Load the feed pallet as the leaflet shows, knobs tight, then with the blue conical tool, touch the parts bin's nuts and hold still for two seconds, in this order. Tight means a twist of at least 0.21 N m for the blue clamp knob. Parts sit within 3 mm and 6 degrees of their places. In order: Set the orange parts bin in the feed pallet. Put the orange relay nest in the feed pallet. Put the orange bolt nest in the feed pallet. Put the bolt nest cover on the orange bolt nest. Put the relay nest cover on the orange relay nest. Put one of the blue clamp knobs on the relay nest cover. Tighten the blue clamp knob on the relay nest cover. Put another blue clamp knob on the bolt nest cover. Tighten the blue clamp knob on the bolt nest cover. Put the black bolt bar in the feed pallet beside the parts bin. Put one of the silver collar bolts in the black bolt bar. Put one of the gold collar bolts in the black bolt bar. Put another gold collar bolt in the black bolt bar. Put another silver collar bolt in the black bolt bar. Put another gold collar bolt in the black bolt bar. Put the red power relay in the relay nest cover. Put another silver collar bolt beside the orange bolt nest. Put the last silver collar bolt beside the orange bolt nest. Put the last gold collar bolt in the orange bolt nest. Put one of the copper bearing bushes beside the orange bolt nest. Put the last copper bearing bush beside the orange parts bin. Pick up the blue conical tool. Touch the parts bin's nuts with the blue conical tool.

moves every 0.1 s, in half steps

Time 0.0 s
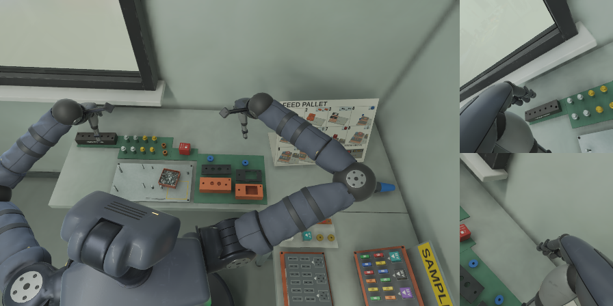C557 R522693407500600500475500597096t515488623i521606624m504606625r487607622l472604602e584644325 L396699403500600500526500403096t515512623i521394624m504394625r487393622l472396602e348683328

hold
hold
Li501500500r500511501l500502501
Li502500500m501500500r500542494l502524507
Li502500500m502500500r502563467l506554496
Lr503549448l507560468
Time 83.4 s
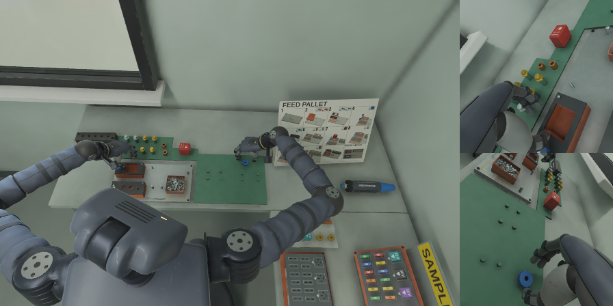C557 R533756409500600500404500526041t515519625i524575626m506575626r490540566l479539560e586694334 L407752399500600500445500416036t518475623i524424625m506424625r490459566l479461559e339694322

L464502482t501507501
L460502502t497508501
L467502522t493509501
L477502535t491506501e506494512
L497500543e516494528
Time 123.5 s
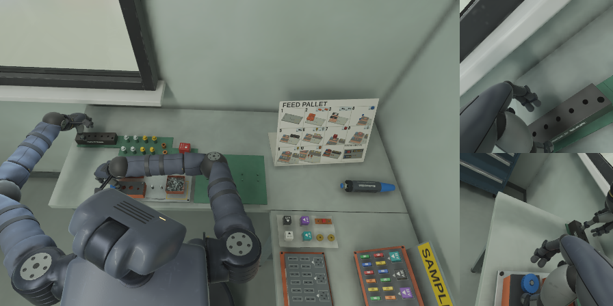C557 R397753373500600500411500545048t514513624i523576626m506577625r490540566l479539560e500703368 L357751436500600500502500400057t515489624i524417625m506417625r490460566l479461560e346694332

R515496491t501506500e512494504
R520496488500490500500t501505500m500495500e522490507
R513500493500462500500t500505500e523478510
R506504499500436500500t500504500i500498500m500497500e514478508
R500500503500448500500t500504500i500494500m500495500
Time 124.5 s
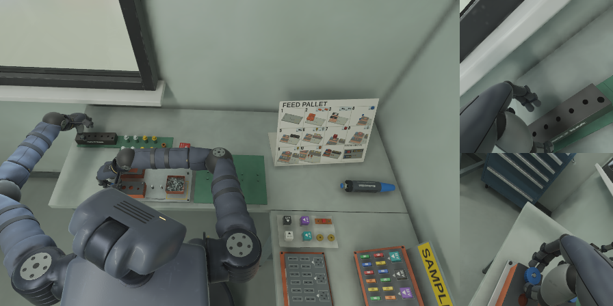C557 R400752372500600500400500510023t515528625i524566625m506566625r490540566l479539560e504699370 L357751436500600500502500400057t515489624i524417625m506417625r490460566l479461560e346694332

Rt500507498i500495499m500494498l500500499
Rt501517494i499488497m500488496r500500497l500500498
Rt502520493i498487497m499486495l501500497
Rt502520493r500500497
Ri498490497r500500497l501500497
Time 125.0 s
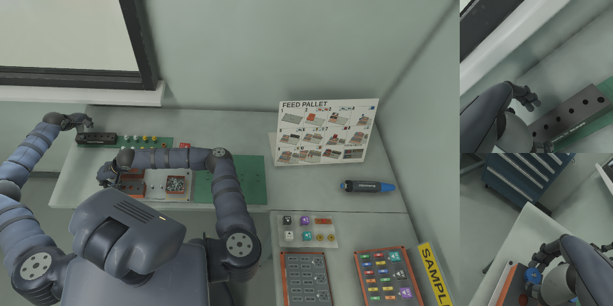C557 R400752371500600500400500510019t515530624i523564625m505565625r490540563l480539557e504699370 L357751436500600500502500400057t515489624i524417625m506417625r490460566l479461560e346694332

R502500501r500500497
R502502501500522500500r500500497l500500498
R500500500500554500500i499489497r500500497l500500498
R502500501500572500500i499490497l500500498
R502502501500578500500r500501498l500501498
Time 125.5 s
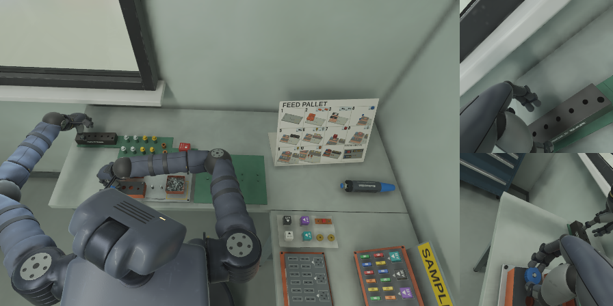C557 R400752371500600499412500548019t514530624i525563625m506565625r490540558l479539553e503700369 L357751435500600500502500400057t515489624i524417625m506417625r490460566l479461560e346694332

R502502501501578498500m500488495
R502500501501580498500t505523492i497489496m500487494r499501499l500501499e451508484
R502500501500580500500t506526490i497487495m500485493r499501499l500501499
R503502502498580499500t508528488i497486495m499483492
R504500501500558497500m499483493r500501499l500501499
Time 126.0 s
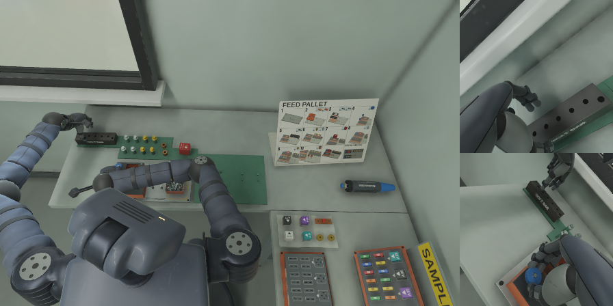C557 R400752371499600500467500594018t510530623i525562625m506566625r490541557l478541551e490704364 L357751435500600500502500400057t515489624i524417625m506417625r490460566l479461560e346694332

R504500501501526498500t511529489r500501499l500501499
Rr500502499
hold
Rt513528490i497488496
R506500502498502499500t507514496i498494498m499492497
R506498502t499500500i499500500m500500501r500499500
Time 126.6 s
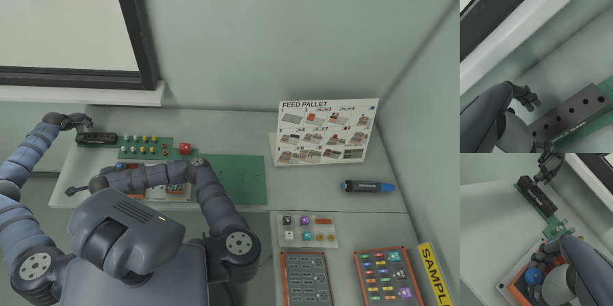C557 R400752371500600500472500596020t510530624i525563625m506566626r490543556l478542551e487704363 L357751435500600500502500400057t515489624i524417625m506417625r490460566l479461560e346694332

Rt499499500i500502500m500501500
Rt500497500i500502500m500503500
Rt500497499i500503499m500504499
Rt502495500i500505500m500504500r500499502l500499502
Rt504496500i499505500r500499503l501498505
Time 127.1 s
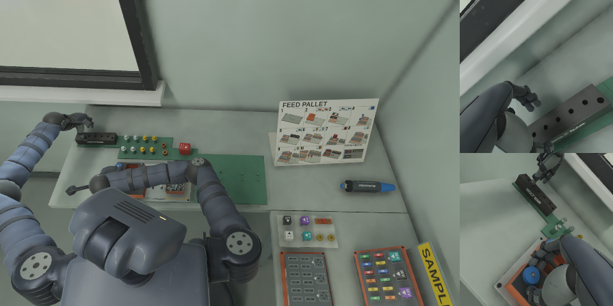C557 R401752372500600500473500596030t510524623i525569625m507571626r490541557l478541552e487704363 L357751436500600500502500400057t515489624i524417625m506417625r490460566l479461560e347694333

Rt504498501i499502501r500499507l500499504 L500500500
Rt503499501r500499506
R501502498m500499499l500500502
R500502500500472500500t502500500r500500502e523490513
R500500500500428500500r500500502
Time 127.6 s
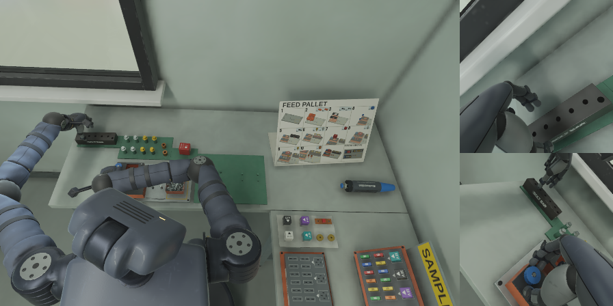C557 R400753372500600500458500591032t515523624i524570626m507570625r490540564l478540556e489703364 L357751435500600500502500400057t515489624i524417625m506417625r490460566l479461560e347694333

R503500500500402500500r500500502l500500502
R503500500499396502500e567478525
R500498500499402502500e548468520
R500498500500414503500l501500501e532468515
R498498499500426503500t500502500i500497500m500498500l501499502
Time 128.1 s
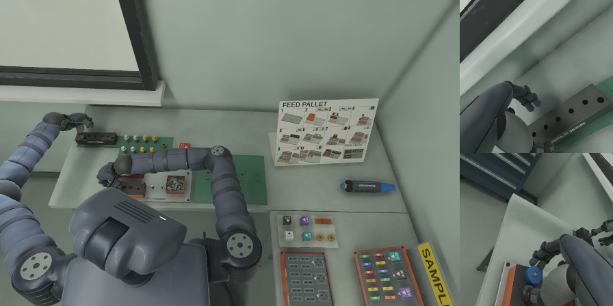C557 R401753371501600500403501524032t515523624i524570626m507570625r490540566l478540559e503697370 L357751435500600500502500400057t515489624i524417625m506417625r490460566l479461560e346694332

R499498502499452502500t500504500i500494500m500496500
R500496503499480502500t500504500i500494500m500496500
R501498498t500504500i500494500m500496500
Rt500504500i500499499m500498500
Rt500499500i499497499m500499500
Rt501509498i499492498m500495498r500500499l500500499
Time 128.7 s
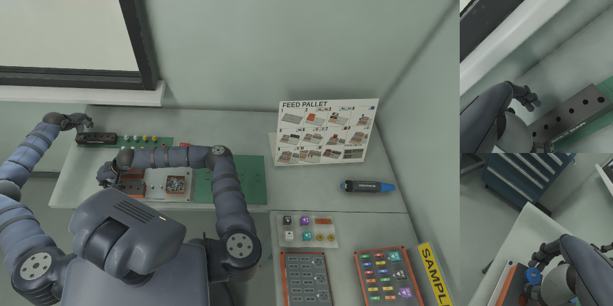C557 R400752372500600500400500509024t515527624i524565626m507566626r490540566l479539560e504696370 L357751436500600500502500400057t515489624i524417625m506417625r490460566l479461560e346694332

Rt502520494i498486497m499490496r500500497l500500497
Rt503530488i497482494m499485493l501500497
Rr500500497l501501497
R502500501t503529489i497483494m500485494r500500497l501501497
Rr500500497
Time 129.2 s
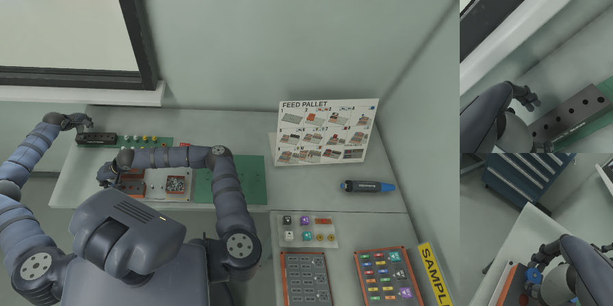C557 R400752371500600500400500509019t516530624i525562626m506565625r490540561l479540555e504696370 L357751436500600500502500400057t515489624i524417625m506417625r490460566l479461560e346694332

R502500501500502500500r500500497l500500498
R502500501500510500500r500500497l500500498
R502500501500522500500
R502500501500530500500t502529488r500501498l500501498
R502500501500532500500
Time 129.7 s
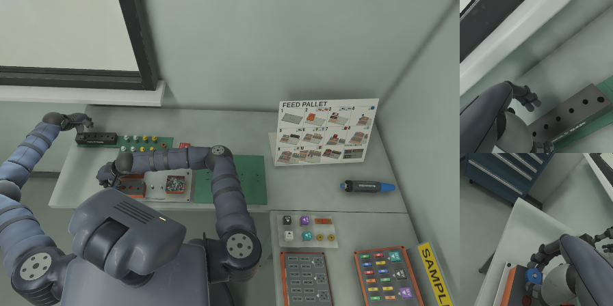C557 R400752371500600500404500526018t513530624i525562626m507566625r490541557l479541552e504696370 L357751435500600500502500400057t515489624i524417625m506417625r490460566l479461560e346694332

R502500501500532500500e493496499
R502500504500530500500t507528489m498483493r499501499l500501499
R502500504501530498500
R502500504501532498500t510529488r500501499
R503500502500532500500e489518494
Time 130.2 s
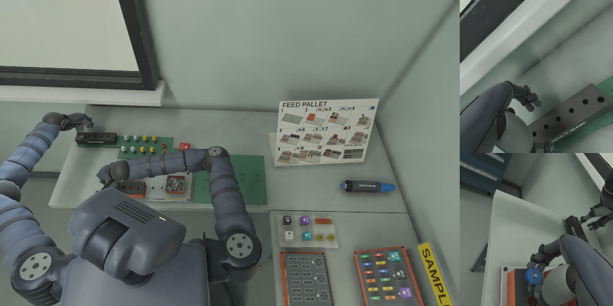C557 R400752371500600500415500552017t510531623i525561626m506565625r490542556l478542551e502697370 L357751435500600500502500400057t515489624i524417625m506417625r490460566l479461560e346694332

R503500502500532500500e487530490
R502500504500532500500t513528489r499501499
R503500502501532498500
R503500502501522498500
R505500504498510499500t516528488m499482492
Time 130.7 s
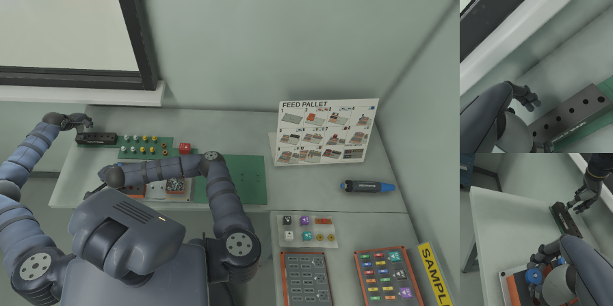C557 R400752371499600500429500570017t508531623i525560625m506566626r490543556l478542551e498701368 L357751435500600500502500400057t515489624i524417625m506417625r490460566l479461560e346694332

R505500504
hold
R505500504501504498500t513525491i496487495m500485494
Rt506511498i498494499m500493498 L503510500
Rt500499500i500501500m500501500 L503522500
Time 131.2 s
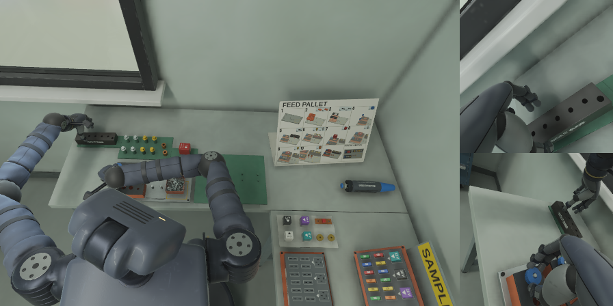C557 R400752371500600500429500571019t509530623i526561626m506566626r490543556l478542551e498701368 L357753435500600500502500400057t515489624i524417625m506417625r490460566l479461560e347694332

R505500504t500498500i500502500m500502500 L503528500
R505498504t501497500i500503500m500503500 L502528501t500497500i500502500m500503500
R508480503t501496500i499503500m500503500 L502522501t500495500i500505500m500505500
R512458504t502491501i499510499m500508500r500499504l500499503 L500514500t500495500m500505500
R537456514t504493500i498510498m500505499 L500508500t500495500i500505500m500505500
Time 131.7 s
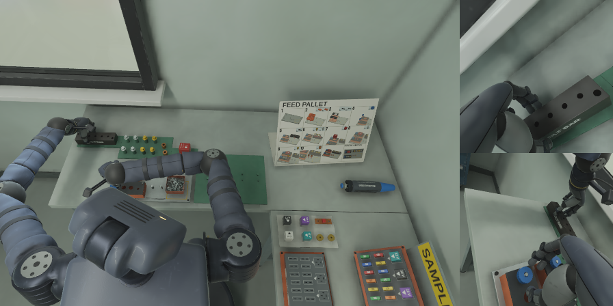C557 R402746372500600500430500572034t510523624i525571626m506573626r490542558l478541552e499699368 L357759436500600500502500400048t515485624i524422625m506422625r490460566l479461560e348697333

R567470528t504495500i498506499r500498506l501498506 Lt500496500i500505500m500505500
R588480536t503498500i499501500r500500504l500499503 Lt500496500i500505500m500505500
R596484540500502500500t502499501r500500504l500500503e597486510 Lt499496500i500505500m500505500
R596486540l500500502e596484504 Lt500498500i500502500m500502500
R594484539498502499500r500500502e596486497 L501500498t501486498i499506499m500506498r500500498l500500498e499494502
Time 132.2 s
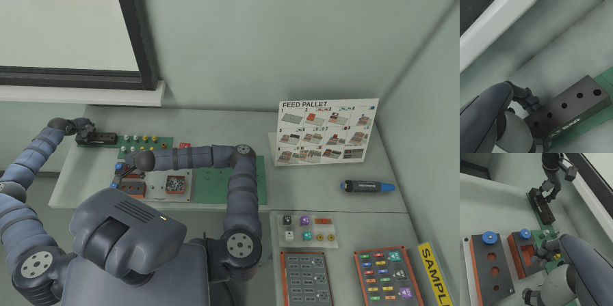C557 R427741383500600500431500572040t514519625i524574625m506574625r490541564l478540558e523696371 L357759436500600500502500400041t515483625i524427626m506427626r490460566l479461560e348698333

R594484539r500500502l501500501e594488490 Lt502474493i498512497m500512495r500500497
R595486541l501500501e594484485 L501498498t503468491i498515496m500515494r500500497l501500497
R595486541500502500500r500499501 L500480500t503470491r500500497
R596484540l500499501 L500454500t503469491i499517496m499517495r500500497l501499497
R594486539 L511428496r500500497
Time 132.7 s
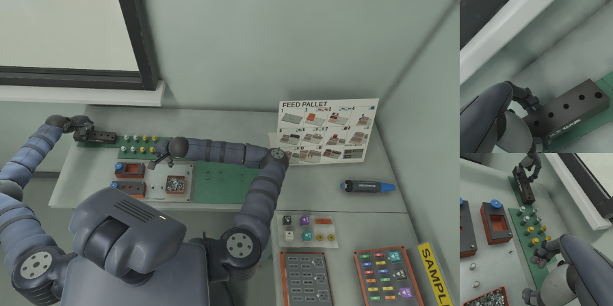C557 R454737394500600500432500573040t514519625i524574625m506574625r490540566l478539559e549692366 L357753435500600500502500400038t515481624i524428625m506428625r490460561l479460555e347695333

R596486537 L527412488m500516495r500500497l500500498
R597484538500502500500e577480461 L554426476t503468490r500500497l500500498
R596484540 L582458463
R593486540498502499500 L597484457e490490490
R592486539 L600494457498502499500i498516496r500499498l500499499e497492498
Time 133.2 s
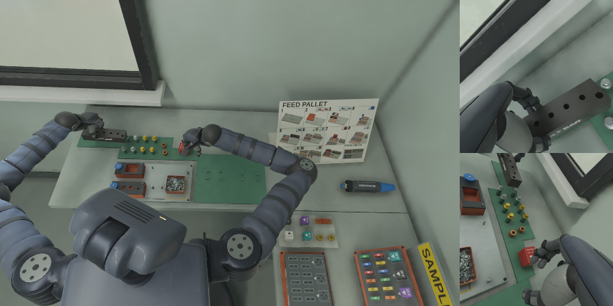C557 R480733405500600499433500574040t514519625i524574625m506574625r490540566l478539560e569688355 L377741427499600500502500400038t515481624i524428625m507428625r490460558l479460553e343689329

R582488534500502500500 L601498455e503496505
R572490528 L601498455e508504509
R558490523 L601498455r499499499l500499499e515504517
R544492519 L601498455e518504519
R525496510 L600498457500502500500e525502527
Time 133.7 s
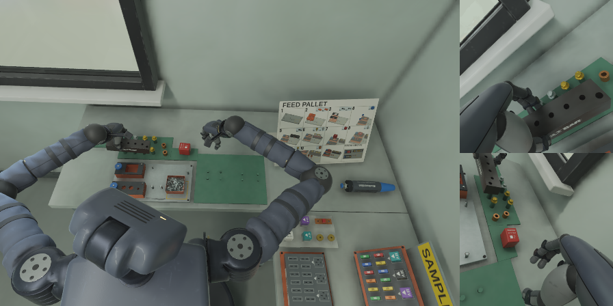C557 R496731411499600500434500575040t514519625i524574625m506574625r490540566l478539560e578686347 L405741414500600500501500400038t516481624i524428626m507428625r490458556l478458551e346690333

R509500502 L600498457r500498500
L601498455
R500498500 L601496455
L600500457
L597502457e553506539
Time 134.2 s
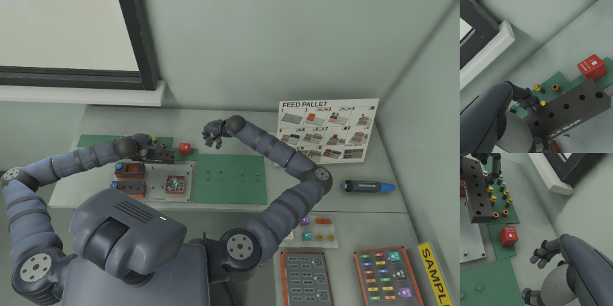C557 R497731412500600500434500575040t514519625i524574625m506574625r490540566l478539560e578686347 L433741402499600500501500400038t516481624i524428626m507428625r490457556l478458551e357692342

L582516463498502499500e551510532
L565534472e541520522
L539544483
L516542492
L505526497
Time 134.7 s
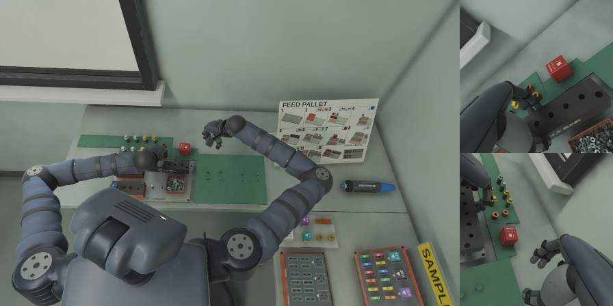C557 R497731412500600499434500575040t514519625i524574625m506574625r490540566l478539560e578686347 L445751397500600499500499400038t516481624i524428626m507428625r490457556l478458551e367698348

hold
L498500499
L498498499
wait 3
L497496500
hold
hold
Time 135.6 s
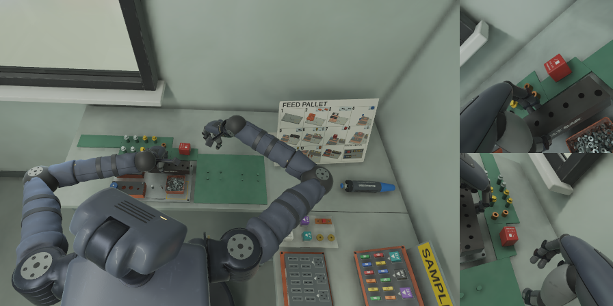C557 R497731412500600500434500575040t514519625i524574625m506574625r490540566l478539560e578686347 L445752397500600499500499400038t516481624i524428626m507428625r490457556l478458551e367699347

L494496501502502491500
L493496502500504484500
L493498502499502489500
L494500501
L496502499
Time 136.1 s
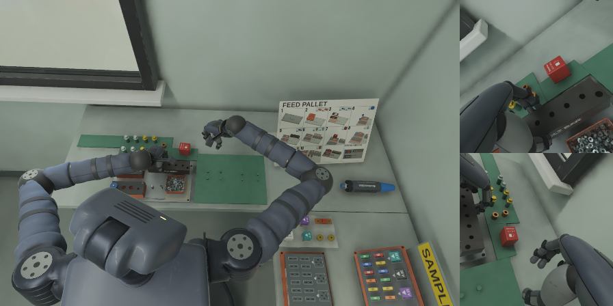C557 R497731411500600500434500575040t514519625i524574625m506574625r490540566l478539560e578686347 L445752397507600499498499400038t517481624i524428626m507428625r490457556l478458551e364700345

L497504500
L497508500
L498510499
L498512499
L498514499
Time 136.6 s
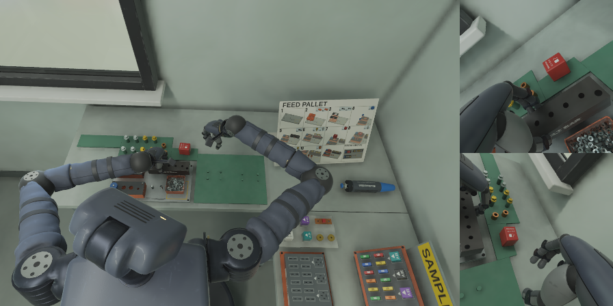C557 R497731412500600500434500575040t514519625i524574625m506574625r490540566l478539560e578686347 L445755397507600499498499400038t517481624i524428626m507428625r490457556l478458551e364702345

L498514499
L498510499
hold
hold
hold
L498500499t500483496i499508498m499508498
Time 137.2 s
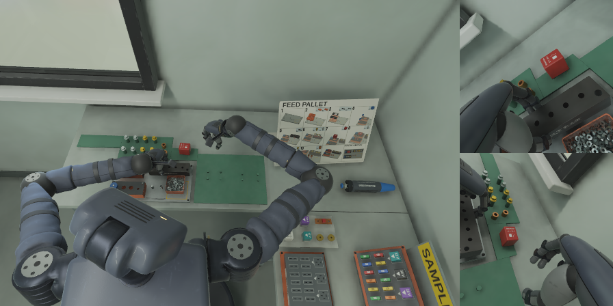C557 R497731412500600500434500575040t514519625i524574625m506574625r490540566l478539560e578686347 L444757397507600499498499400038t517481624i524428626m507428625r490457556l478458551e364703344

Lt501500500i500501500m500501500
L498498499t500501500i500499500m500499500
Lt500502500i500497500m500497500
L500498500t500503500i500496500m500496500
Lt499507500i500493500m500493500r500501502l500501501
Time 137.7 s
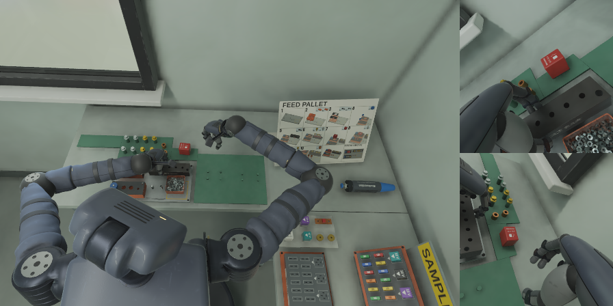C557 R497731411500600500434500575040t514519625i524574625m506574625r490540566l478539560e578686347 L444757397507600499498499400047t517485625i524423626m507423626r490457556l478458551e364703344

Lt499506500m500494500r500502506l501503503
Lt499503500i499496500r500501503l501502505
Lt499500500r500503504l500501503
Lr500502504l500500502
Ll500500502
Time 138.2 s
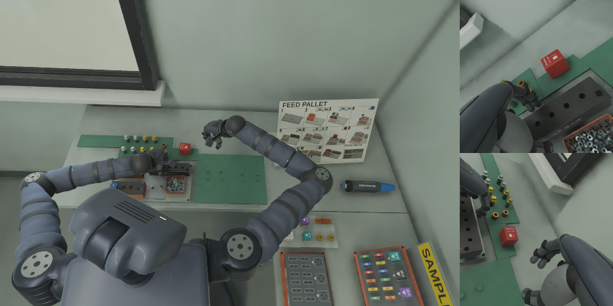C557 R497731411500600500434500575040t514519625i524574625m506574625r490540566l478539560e578686347 L444757397507600499498499400056t515489625i523418626m507418626r490460563l478461556e364703344

Lr500500502
Lm499500500r500500502l501500502
hold
L498486499r500499501l500500502
L498464499e493474505
R482502501t501506500i500495500m501496500 L486446499l500500501
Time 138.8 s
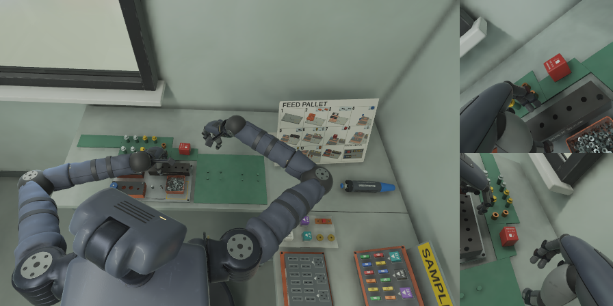C557 R497731412500600500434500575039t514520625i524574625m506574625r490540566l478539560e578686347 L444752397507600499498500400056t515489625i523418626m506418626r490460566l478461559e364700345

R449508503502500501500 L463440499500496503500
R418516507t500506500i500495500m500496500 L436448500500494503500
R400518508503498500500i500496500m500496500 L414464499499496502500
R395518507t500504499i499499500m500499500e429510551 L404476499499496502500e436472452
R395518507503498502500t501512497i499495499m500495499r500500498l501501498e424512547 L402480499500494503500
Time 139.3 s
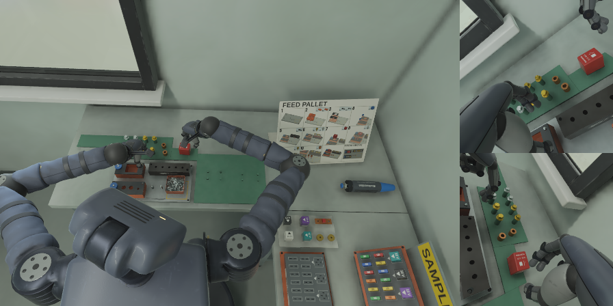C557 R472735414499600501433499574025t515528624i524567625m506568625r490540566l478539560e564689358 L423741397505600500503500400056t515489625i523418626m506418626r490460566l479461559e350692337

R397518508t500502499i500499500m500499500r501500500l501500500e420512544 L404480499500496503500
R397520508503498502500t500505499i500497499m500497499r500500499l501500499 L406480500499496504500
R397518508505498504500t500494502i500501501m500500501r500500501l500500501 L404480499499494504500
R397518508503498502500 L404480499500494503500
R397518508503498502500t500495501 L406480500500496503500
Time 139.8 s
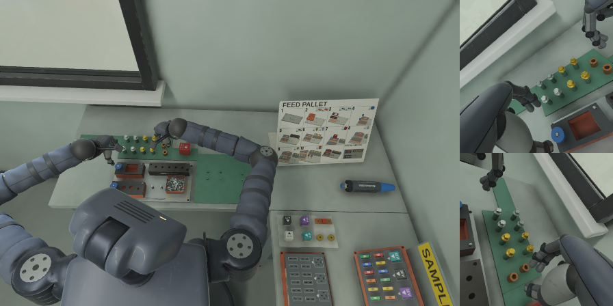C557 R444741417497600503431496573023t515529625i523566626m506566625r490540566l479539559e540693369 L397736397502600500507500400056t515489625i523418626m506418626r490460566l479461559e336687321

R398518506503498502500e408510517 L407480498500496503500
R400520508503498502500e407506511 L414482499500496503500
R400518508503498502500 L426484500499496502500
R407516508503498502500 L440488499499496502500
R418514507503498502500 L453490498
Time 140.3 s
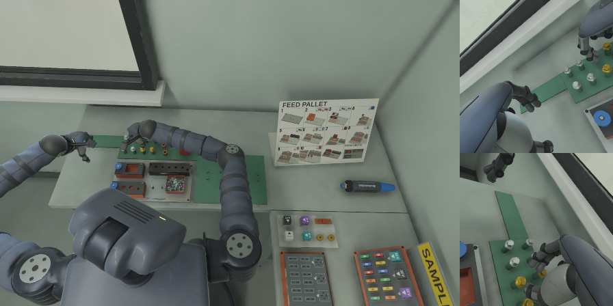C557 R416746419496600505430493571024t515527624i523566626m506566626r490540566l479539559e514696371 L376731397500600500511500401056t515489625i523418626m506418626r490460566l479461559e330685308

R438516505 L470492499502498501500
R458522505503500502500 L487496500
R478520503
R492510501
hold
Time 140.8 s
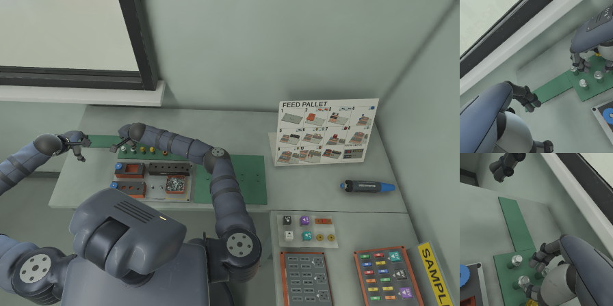C557 R408750420495600506430492571024t515527624i523566626m506566626r490540566l479539559e502698369 L373731397500600501512501401056t515489625i523418626m506418626r490460566l479461559e329684306

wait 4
L503500500
hold
hold
L500500500
hold
R502502501
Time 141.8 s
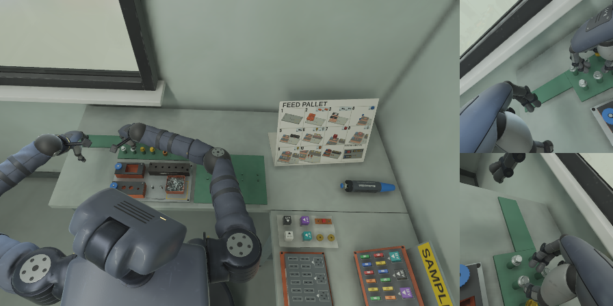C557 R408750420495600506430492571024t515527624i523566626m506566626r490540566l479539559e502698369 L373731397500600501512501401056t515489625i523418626m506418626r490460566l479461559e329684306

R503510500
R501520498499498502500
R501524498
R500522500500500500500t500505500i500495500m500495500
R500516500t500506500i500494500 L500500500
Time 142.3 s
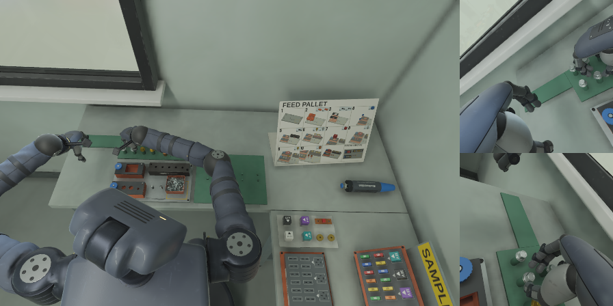C557 R408755420494600506429492570019t515530624i523563626m506564626r490540566l479539559e502701369 L373731397500600501512501401056t515489625i523418626m506418626r490460566l479461559e329684306

R501512498i500494500m500494500
Rt500505500i500494500m500494500e502496501
R500504500t500504500i500494500m500494500
Rt500501499i500498499m500498499
Rt500506498i499497498m500497498r500500499l500500499
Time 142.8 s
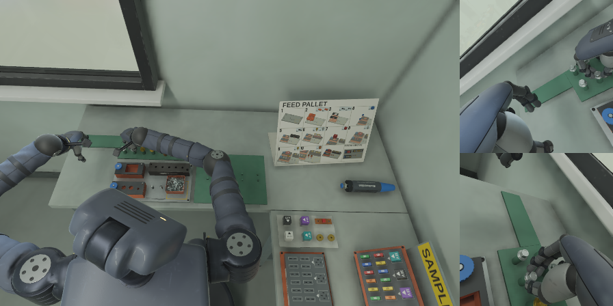C557 R408756420494600506429491570011t515533625i524558626m507559626r490540566l479539559e502701369 L373731397500600501512501401056t515489625i523418626m506418626r490460566l479461559e329684306

Rt501508497r500500497l500500497
Rt501509498i499496499m500496498
Rr500500497l501501497
Rm499495498r500500497
R500498500t501510497i499495498m499494497l501501498
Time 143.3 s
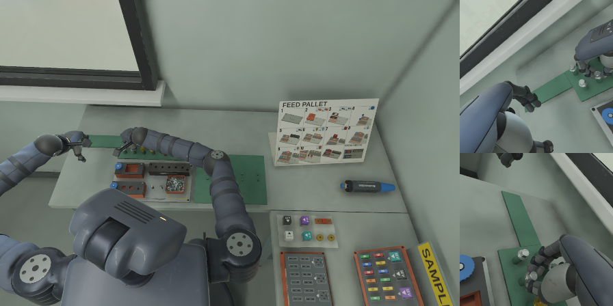C557 R408756420494600506429492570009t515534624i523557626m506559626r490540561l479540555e502701368 L373731397500600501512501401056t515489625i523418626m506418626r490460566l479461559e329684306

R500482500r500500497l500500498
R502460501
R508440496500504500500t501511496i499495498m500493497r500501497l500500498
R517432488500506500500
R542450472500510500500
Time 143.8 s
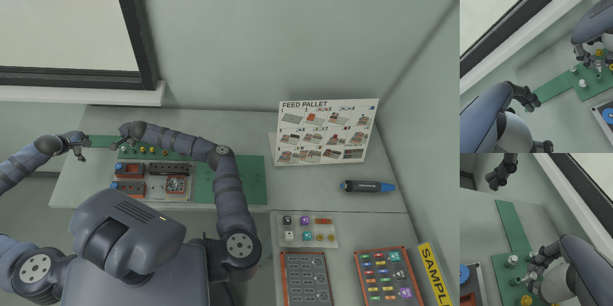C557 R411743418494600507432491573009t515535624i523557625m506559626r490541558l479540552e506696370 L373731397500600501512501401056t515489625i523418626m506418626r490460566l479461559e329684306

R569474458500514500500r500501499l500501499e578486511
R581492452500516500500
R581498449498516499500
R579502448498514499500t501510497r499501499l500501499
R575502450498514499500
